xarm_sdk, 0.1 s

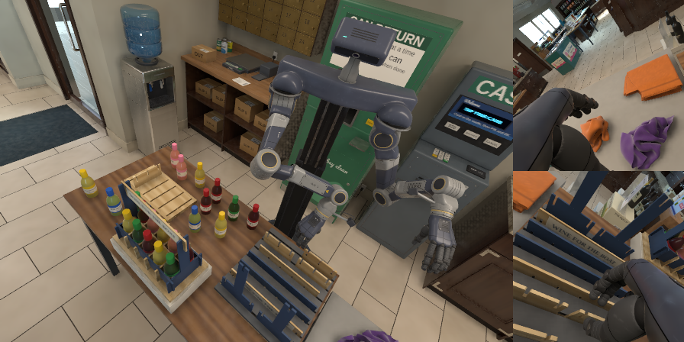R 408 70 154, 0 -1 -100, 88 -48 0, 23, tips 15 28 125, 23 66 125, 6 65 126, -10 40 66, -21 39 59. L 424 411 347, 24 1 -97, -97 -4 -24, 96, tips 15 12 123, 21 -106 124, 4 -106 125, -13 -107 122, -28 -104 102. Base. Camera 1028 -67 1013, -72 -14 -67, -33 93 15
right.set_servo_cartesian([408.3, 69.8, 154.0, 180.0, 0.4, 61.4])
right.set_gripper_position(204)
right.move_thumb(15.4, 27.6, 124.7)
right.move_index(23.4, 65.9, 125.3)
right.move_middle(6.4, 65.4, 125.7)
right.move_ring(-9.7, 40.2, 66.2)
right.move_little(-21.4, 38.6, 59.0)
left.set_servo_cartesian([423.9, 411.2, 346.7, -166.0, -0.1, -87.8])
left.set_gripper_position(850)
left.move_thumb(15.0, 12.0, 123.1)
left.move_index(21.1, -105.7, 124.2)
left.move_middle(4.0, -106.2, 125.3)
left.move_ring(-12.5, -106.9, 121.5)
left.move_little(-28.1, -104.4, 102.2)
base.move(0.0, 0.0, 0.0)

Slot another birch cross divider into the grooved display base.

right.set_servo_cartesian([406.1, 118.4, 146.3, 180.1, -0.3, 66.1])
right.move_thumb(15.4, 27.4, 124.7)
right.move_ring(-9.8, 40.2, 66.0)
right.move_little(-21.1, 38.6, 58.8)
left.set_servo_cartesian([423.8, 411.0, 346.8, -166.1, -0.1, -87.8])
